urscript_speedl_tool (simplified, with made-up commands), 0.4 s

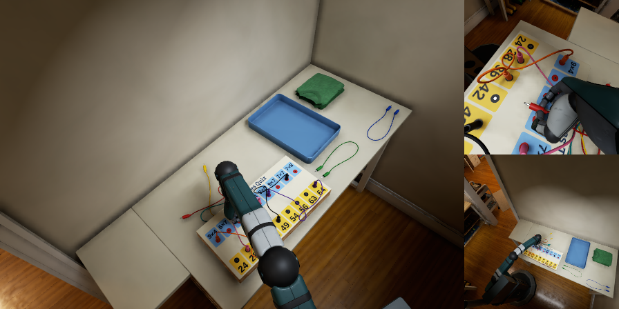R -27 1036 508, 59 79 13, -65 57 -50, 1, tips 18 35 106, 19 56 108, 6 46 63. Base. Camera 1098, -6 79 61, 100 8 0

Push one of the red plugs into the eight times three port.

speedl(in_tool([0.000, -0.003, -0.081, 0.02, -0.10, 0.02]), a=5)
rq_move(255)
set_thumb([-0.003, -0.012, 0.009])
set_index([-0.001, 0.011, 0.009])
set_middle([0.000, 0.000, -0.003])
set_base([0.000, 0.000, 0.000])
